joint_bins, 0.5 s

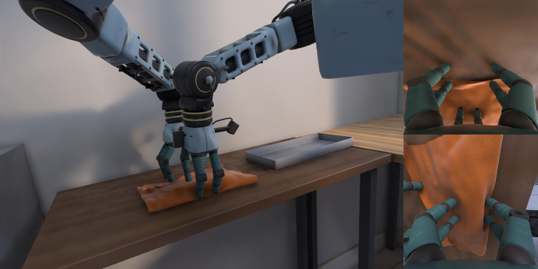R joints 87 -6 -110 83 -100 72 103, 402 101 24, 15 -3 -99, -97 16 -16, 49, tips 19 -32 131, 19 33 131, -19 33 131, -19 -33 131. L joints 91 17 -116 73 -80 67 -41, 519 85 15, -3 0 -100, -8 -100 0, 72, tips 18 44 131, 19 -44 131, -19 -44 131, -19 44 131. Torso joints 641. Base. Camera -17 326 216, 85 -49 -18, -51 -85 -11

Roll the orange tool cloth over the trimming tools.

128 128 128 128 128 128 128 111 128 128 128 128 128 128 128 128 128 128 128 128 130 130 126 133 116 115 135 164 128 128 128 128 128 128 128 128 128 128 128 128 128 128 128 128
